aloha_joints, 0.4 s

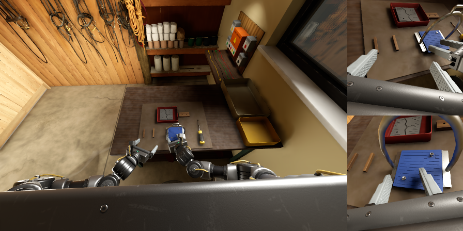R joints 17 14 -83 85 43 -39 -148, 465 -14 54, 78 27 -56, 31 -95 -2, 56. L joints 16 40 -89 115 47 -40 -153, 399 145 119, 75 -33 -57, -40 -91 0, 110. Torso joints 934. Base. Head -2 55. Camera 122 -3 818, 57 -2 -82, -4 -100 0
[0.279, 0.699, -1.556, 2.005, 0.812, -0.702, -2.668, 1.00, 0.299, 0.253, -1.452, 1.489, 0.742, -0.681, -2.574, 0.51, 0.934, 0.000, 0.000, 0.000, -0.043, 0.968]

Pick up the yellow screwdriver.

[0.248, 0.579, -1.531, 1.949, 0.908, -0.748, -2.766, 1.00, 0.202, 0.329, -1.508, 1.561, 1.079, -0.521, -2.740, 0.51, 0.934, 0.000, 0.000, 0.000, -0.044, 0.967]
